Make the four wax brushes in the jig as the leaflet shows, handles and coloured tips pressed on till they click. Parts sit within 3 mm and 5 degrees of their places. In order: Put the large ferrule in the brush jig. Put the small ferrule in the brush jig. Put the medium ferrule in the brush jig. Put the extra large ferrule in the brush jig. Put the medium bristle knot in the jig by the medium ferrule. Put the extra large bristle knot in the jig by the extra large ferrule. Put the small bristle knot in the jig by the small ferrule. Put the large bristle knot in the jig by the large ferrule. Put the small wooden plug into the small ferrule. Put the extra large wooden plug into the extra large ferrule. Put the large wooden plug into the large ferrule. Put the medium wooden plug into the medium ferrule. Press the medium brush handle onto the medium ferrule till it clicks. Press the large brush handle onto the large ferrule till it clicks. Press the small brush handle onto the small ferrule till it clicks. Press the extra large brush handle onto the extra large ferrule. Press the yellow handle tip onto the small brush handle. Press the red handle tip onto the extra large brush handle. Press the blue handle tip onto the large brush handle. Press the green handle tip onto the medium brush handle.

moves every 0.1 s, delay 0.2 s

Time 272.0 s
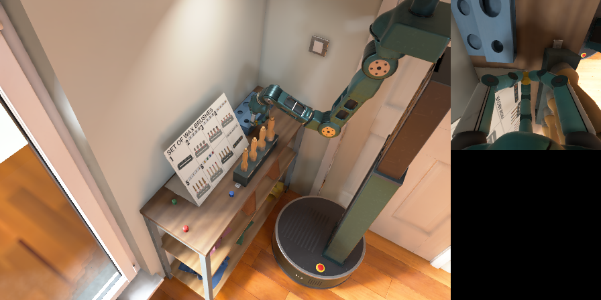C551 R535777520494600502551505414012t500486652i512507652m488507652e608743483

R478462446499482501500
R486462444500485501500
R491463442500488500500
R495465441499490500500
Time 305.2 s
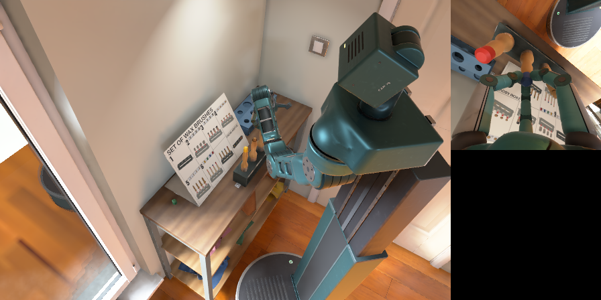C551 R542758494500600502452501412014t500485651i515508651m487507651e549726420

R499504500t500509495i488492493m512492493
R500501499t500499500i499500500m500500501
R500500500i501500500m499500500
R500501500t500499500i501501500m499501500
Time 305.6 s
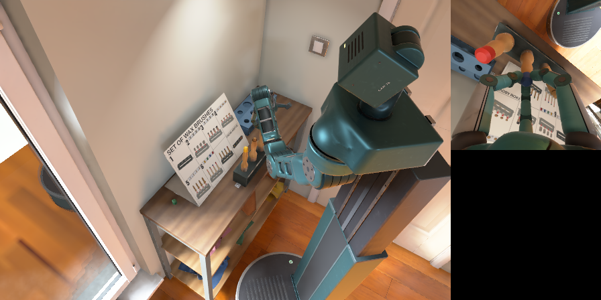C551 R542757494500600501452501412015t500485651i515509651m487508651e549726420

Rt500499500i501501500m499501499
Rt500498500i502501500m498501500
R500498499t500494500i504503500m494503500
R500495500t500494501i505503501m495503501
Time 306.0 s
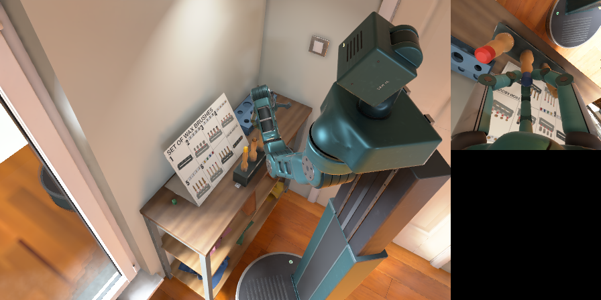C551 R542758494500600501452501412020t500483651i517510651m485509652e549726420

R500487500i503502501
R499481500500501501500t500498501i501500501m498501501
R492478497502508503500
R483482494505516505500t500499500
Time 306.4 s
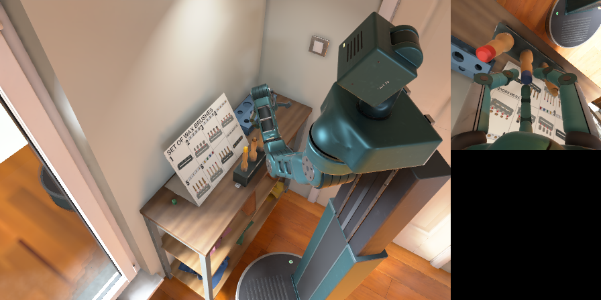C551 R542755494500600501452501412031t500477652i521512652m480511652e548726421

R465494486506522507500
R450506479506525509500
R442516475505525510500
R442521473505524510500
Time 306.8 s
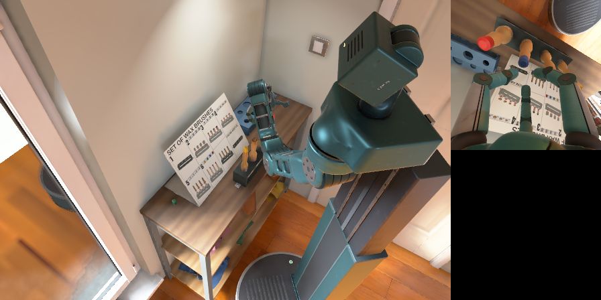C551 R535749492494600507436502423032t500476652i521512653m479512653e545725420

R446527471504524512500
R451531469504525515500
R457536465504525517500
R463538463503526519500
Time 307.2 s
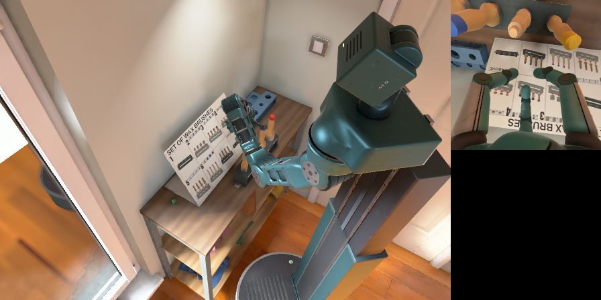C551 R511757482484597518414496450032t500476652i521512653m479512653e536729411

R469537462501526520500
R474535462499526521500
R478531461497526520500
R481527460495527520500
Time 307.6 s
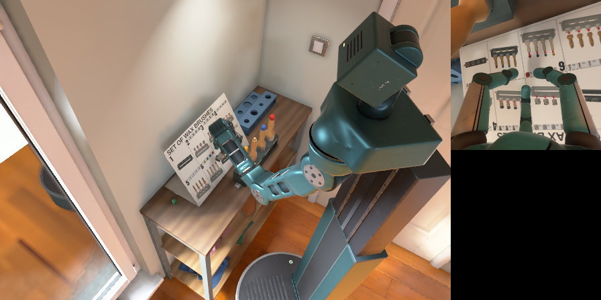C551 R493773465468589533405471487032t500476652i521512653m479512653e538737395

R482522460492527518500
R482518460490526517500
R481512461488526516500
R481509462487526515500
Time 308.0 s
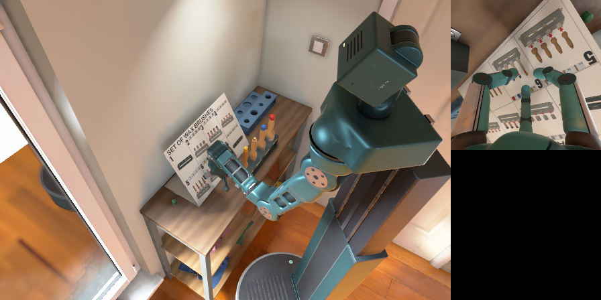C551 R485784449459582541418447524032t500476652i521512653m479512653e542741386

R481505465485527513500
R481503467484527512500
R480501470484527511500
R479500473484527510500
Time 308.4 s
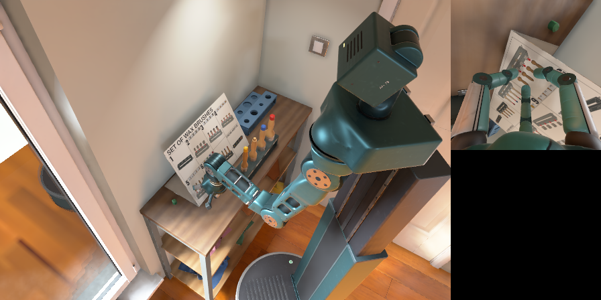C551 R478787435459581542442441556032t500476652i521512653m479512653e544742382

R478498479484527509500
R477497484483527507500
R476498490483528506500
R474499496484528504500
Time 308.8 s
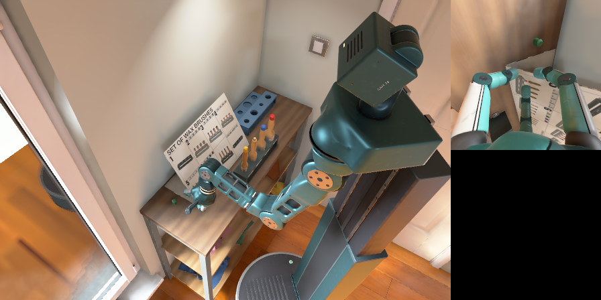C551 R470788424463584539478451584032t500476652i521512653m479512653e542741381

R473499503484529502500
R471499510484529501500
R472501516485527499500
R475503519487524497500
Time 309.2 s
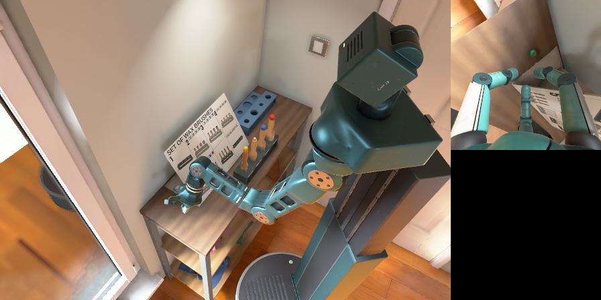C551 R458787422474592531522474594032t500476652i521512653m479512653e531737388

R480504518489520496500
R485506515492514496500
R491506510494509496500
R495506505495505496500
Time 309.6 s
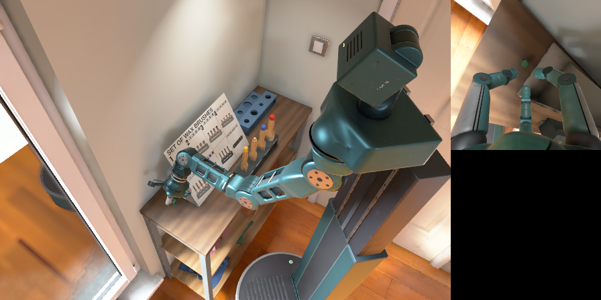C551 R449789428486597522548488587032t500476652i521512653m479512653e522730395

R498504502
hold
hold
hold
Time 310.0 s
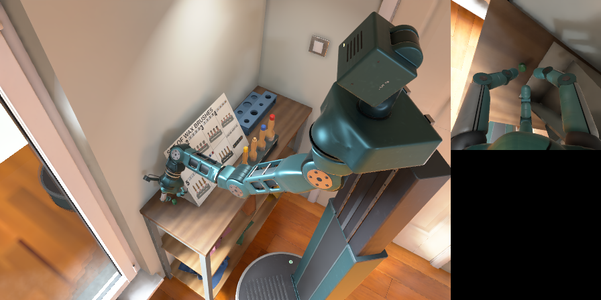C551 R447791431493599515555491583032t500476652i521512653m479512653e515723400

hold
R500504500e500505500
R500511500e500512500
R500515500e500516500
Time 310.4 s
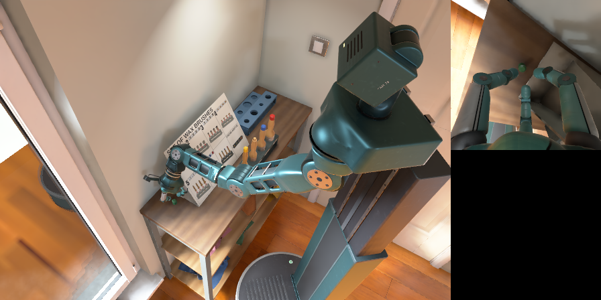C551 R447791431492598516555491583032t500476652i521512653m479512653e515724400

R500512500e500513500
hold
hold
hold
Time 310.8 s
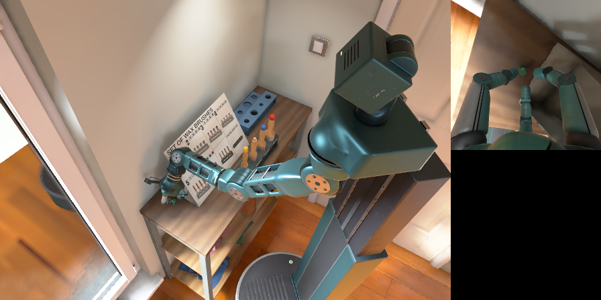C551 R447796431492598516555491583032t500476652i521512653m479512653e515729400

hold
hold
R500507500
R500514499
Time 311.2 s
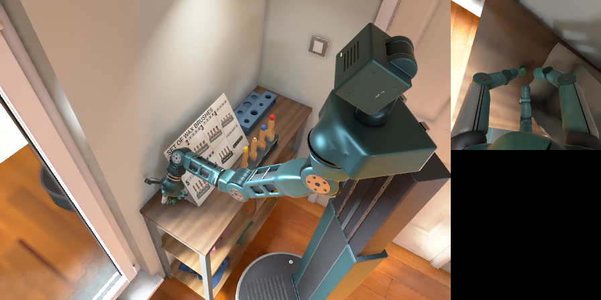C551 R447796431492598516555491583032t500476652i521512653m479512653e515729400

R500518499
R500518500
R500516500
R500512500
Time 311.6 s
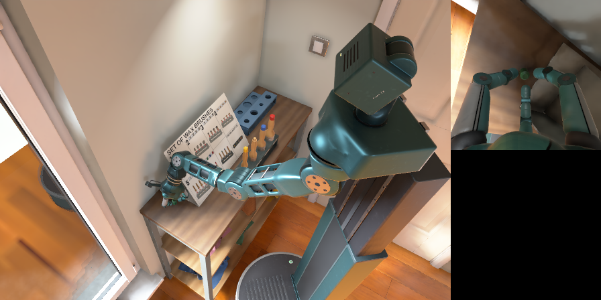C551 R447803431493598516555491583032t500476652i521512653m479512653e514727401

R500506500
hold
hold
Rt500502500i497499500m503498500
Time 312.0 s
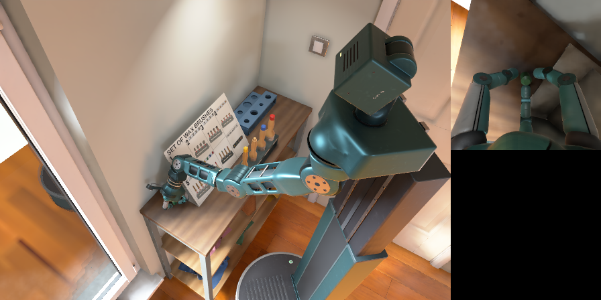C551 R447806431492598516555491583032t500476652i521512653m479512653e513726402

Rt500505500i496497500m505497500
hold
Rt500505500i495497500m505497500
Rt500505500i495497500m505497500
Rt500505500i495497500m505497500
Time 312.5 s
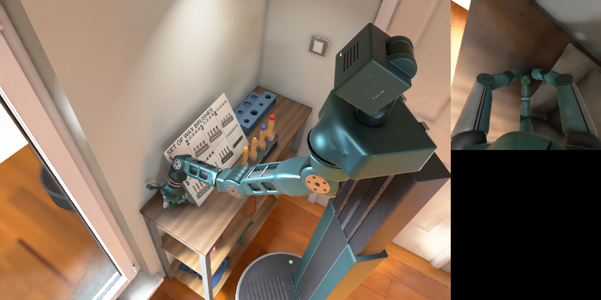C551 R447806431492598516555491583023t500480652i517510653m484509653e513726402

Rt500501500i499499499m501499499
Rt500507496i489494494m511494493
Rt500515492i480488487m520488487
Rt500521488i474485482m526485481
